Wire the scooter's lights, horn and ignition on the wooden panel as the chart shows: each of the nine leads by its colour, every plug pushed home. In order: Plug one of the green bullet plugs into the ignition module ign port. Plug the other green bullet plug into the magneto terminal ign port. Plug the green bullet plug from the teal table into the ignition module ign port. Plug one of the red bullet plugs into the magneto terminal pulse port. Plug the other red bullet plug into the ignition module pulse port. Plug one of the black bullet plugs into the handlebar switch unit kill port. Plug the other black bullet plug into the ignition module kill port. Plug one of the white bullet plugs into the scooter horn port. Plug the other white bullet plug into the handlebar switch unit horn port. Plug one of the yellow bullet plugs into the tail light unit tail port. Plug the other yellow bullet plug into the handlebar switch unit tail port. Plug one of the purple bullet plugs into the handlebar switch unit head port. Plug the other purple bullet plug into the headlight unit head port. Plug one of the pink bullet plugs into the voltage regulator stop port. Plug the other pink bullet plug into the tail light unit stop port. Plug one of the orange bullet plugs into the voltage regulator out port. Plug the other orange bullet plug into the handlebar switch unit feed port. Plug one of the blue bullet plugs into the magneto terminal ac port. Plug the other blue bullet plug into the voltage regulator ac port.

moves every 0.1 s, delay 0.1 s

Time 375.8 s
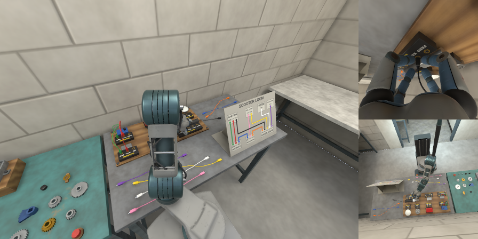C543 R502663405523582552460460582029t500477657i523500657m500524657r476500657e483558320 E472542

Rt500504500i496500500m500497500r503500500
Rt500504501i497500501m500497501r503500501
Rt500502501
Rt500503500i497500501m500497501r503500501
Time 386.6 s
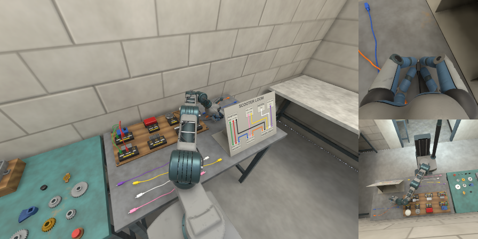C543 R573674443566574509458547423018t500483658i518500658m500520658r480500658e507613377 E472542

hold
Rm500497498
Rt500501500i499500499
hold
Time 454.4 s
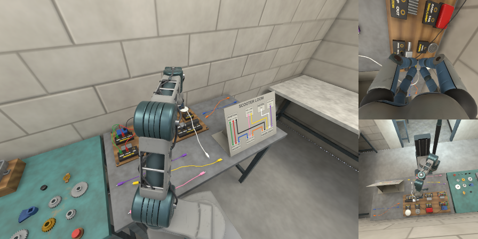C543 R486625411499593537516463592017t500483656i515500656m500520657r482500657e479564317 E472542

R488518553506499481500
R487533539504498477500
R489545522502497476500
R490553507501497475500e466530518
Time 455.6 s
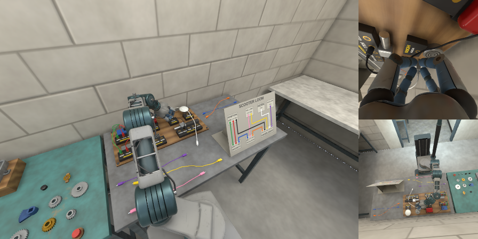C543 R478658430545578544484458589017t500483656i515500656m500520657r482500657e457586336 E472542

hold
hold
hold
hold
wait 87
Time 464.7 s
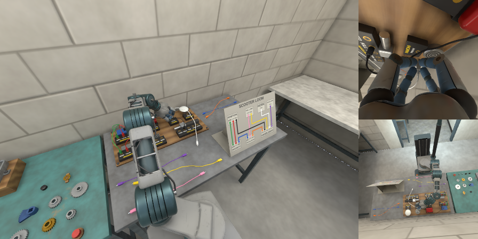C543 R478658430544578544484458590017t500483656i515500656m500520657r482500657e458586337 E472542

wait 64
R500507498
R501513497
R501513497
R501510499
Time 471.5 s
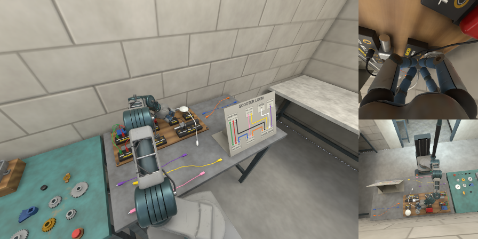C543 R479661429545578544484458589017t500483656i515500656m500520657r482500657e458587336 E472542

R501506501
R502503503
R502502502
R501502500
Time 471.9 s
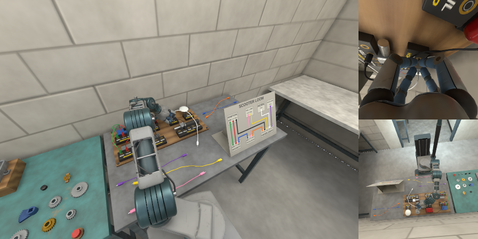C543 R479664429545578544484458590017t500483656i515500656m500520657r482500657e458588337 E472542

R500502499
hold
hold
R500501500
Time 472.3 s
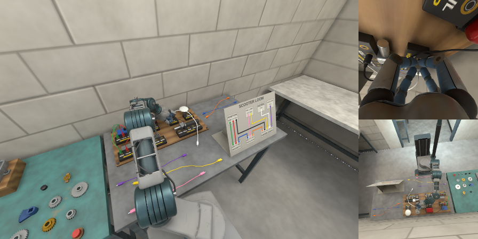C543 R479664429545578544484458589017t500483656i515500656m500520657r482500657e458588337 E472542

hold
hold
hold
hold
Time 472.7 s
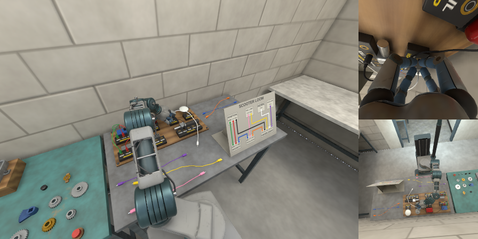C543 R479664429545578544484458589017t500483656i515500656m500520657r482500657e458588337 E472542

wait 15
Rt500502499i497500498m500492497r508500496
Rt500509496i486500492m500481491r519500490
Rt500517490i475500483m500469481r531500480
Rt500518489i473500481m500465476r536500475
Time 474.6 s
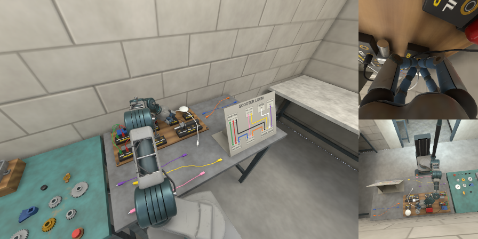C543 R479664429545578544484458589011t500488654i509500652m500518657r483500657e458588337 E472542

R500503501i477500483m500465476
R500505501i479500484
R500508500
R500511500
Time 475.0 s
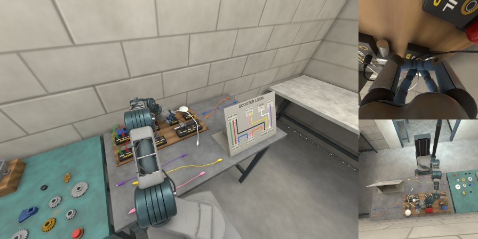C543 R479665430545578544484458589009t500490653i506500651m500517656r484500656e457588338 E472542

R500513500
R500514501
R500512500
hold
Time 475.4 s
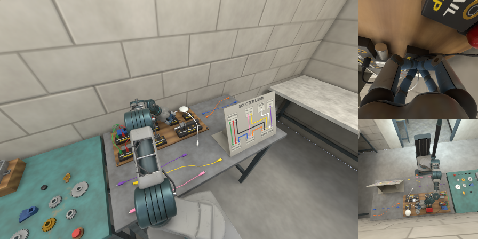C543 R479667430545577545484457589009t500490653i506500651m500517656r484500656e457589338 E472542

hold
hold
hold
hold
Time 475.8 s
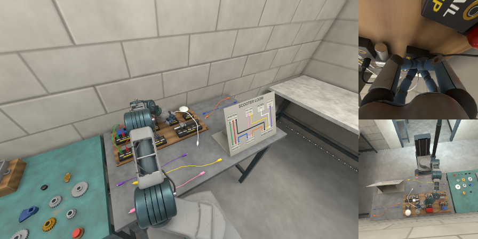C543 R479667430545577546484457589009t500490653i506500651m500517656r484500656e457589338 E472542

R500501501500500500500
hold
hold
hold
R500500500500500500500
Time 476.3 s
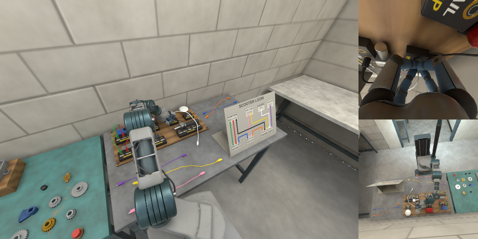C543 R479666430545576546484456589009t500490653i506500651m500517656r484500656e457589337 E472542

hold
hold
hold
R500501501
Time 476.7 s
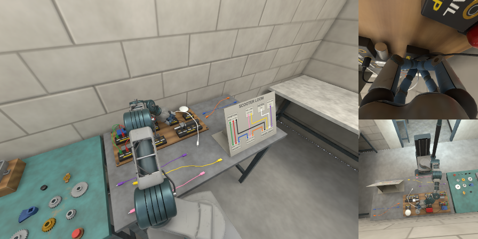C543 R479666429546576546484456589009t500490653i506500651m500517656r484500656e457589337 E472542

R500505500499500501500t500510494i485500490m500472482r528500482
R500510500498500501500t500498500i501500500m500489493r510500493
R500511500t500487504i516500506m500505500r494500500
R501511500498500501500t500486504i518500506m500508501r491500501
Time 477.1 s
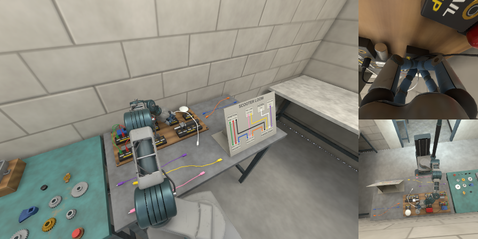C543 R479667430545577545485457589012t500487653i508500652m500518656r483500656e457590338 E472542

R501508500t500488504m500508502r491500502
Rt500486506i514500505m500507502r492500502
Rt500484507i516500506m500502501r497500501
Rt500482507i518500507r501500500
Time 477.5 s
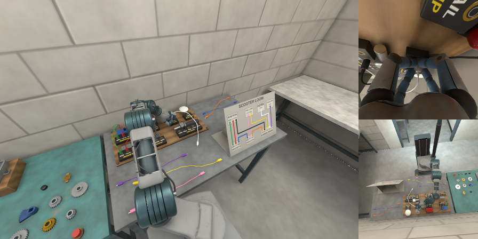C543 R479667430545577545485457589023t500485653i515500653m500527658r473500658e457589338 E472542

R501508499t500480507i519500507
R501508499t500479507i520500507m500499500r501500500
R501507499t500479507i521500507
R500507499t500479507i521500507
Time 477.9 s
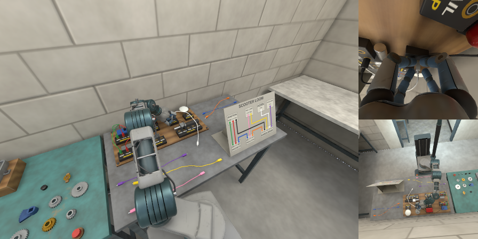C543 R479666430544577545485456589027t500480655i520500655m500526658r474500658e457589338 E472542

R500506498t500479506i521500506
R501504498
R501501498t500482505i518500505
R500497499
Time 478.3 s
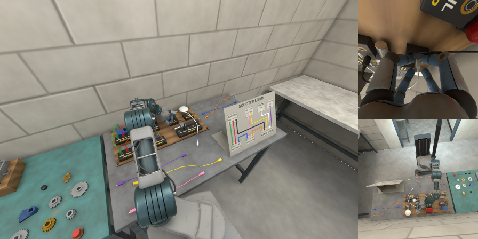C543 R479664430544578545485457589036t500471658i528500658m500526658r474500658e458588338 E472542

R495492493t500489503
R488488486t500494501i508500502
R481481479t500502499i497500499
R477476476t500512497i488500497
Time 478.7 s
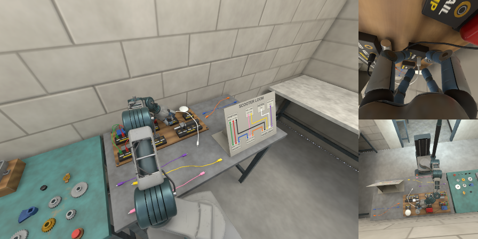C543 R476660426544578544485458589047t500459662i540500662m500526658r474500658e456584332 E472542

R475473472t500514497i486500497
R474472472t500511497i490500497
R481481479
R492492492
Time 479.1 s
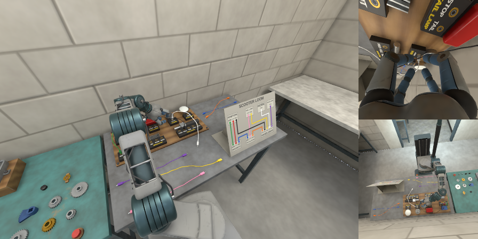C543 R465649415544578545485457589033t500474658i527500658m500526658r474500658e452578322 E472542

hold
Ri499500500
hold
R500500499499499500500t500497500i503500500m500503500r497500500
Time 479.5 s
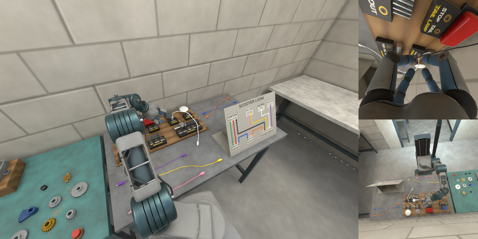C543 R464648414544578544485458589032t500474658i526500658m500526658r474500658e452578323 E472542

R503490499497496500500t500494500i506500500m500506500r494500500
R506477498494493500500e509490495
R514469495490489501500e517484492
R522469491487485502500
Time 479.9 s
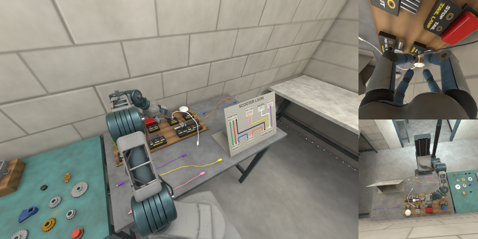C543 R467640412540582542476465591043t500469658i531500658m500531658r469500658e456574320 E472542

R532473487484484503500
R540478484483484504500
R547486482482485505500
R553493479481487505500
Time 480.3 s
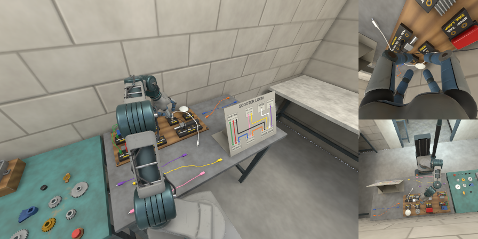C543 R482631405527592529456485589044t500468658i532500658m500532658r468500658e468565317 E472542

R555502478480488505500
R555510478480489506500
R553518478480491507500
R551525479480493507500
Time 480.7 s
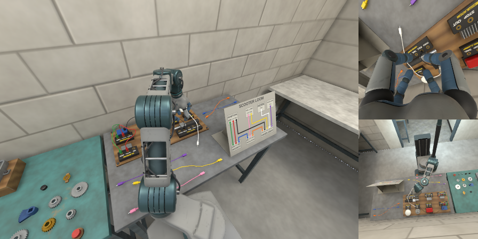C543 R505635395516599506442505582044t500468658i532500658m500532658r468500658e481563323 E472542

R546534483480494507500
R540541485479495508500
R531547489479496509500e530524549
R524551492480498509500
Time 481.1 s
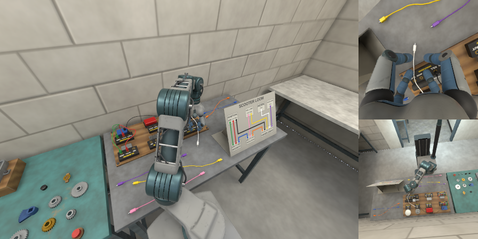C543 R521651388504597477435520573044t500468658i532500658m500532658r468500658e493569339 E472542

R514546495485499507500
R507536498492500504500
R502520499
R500508499500500500500
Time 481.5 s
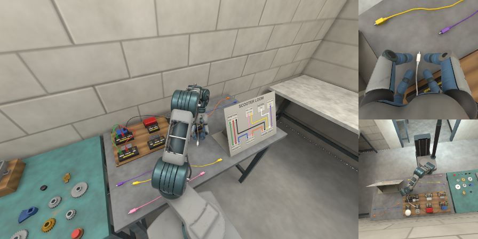C543 R525666386498593462432526569044t500468658i532500658m500532658r468500658e500578351 E472542

R500501500
hold
Rt500504500i496500500m500495500r504500500
R500504497500503500500t500505500i495500500m500494500r506500500
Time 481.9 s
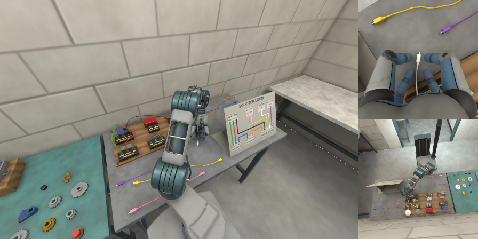C543 R525667386498593463432526569043t500469658i531500658m500531658r469500658e500578351 E472542

R500510492500507500500t500505500i495500500
R500514489500509500500t500503499i495500498m500495498r505500498
R499514489500509500500t500502500i498500500m500499500r502500500
R500512493500506500500t500501500
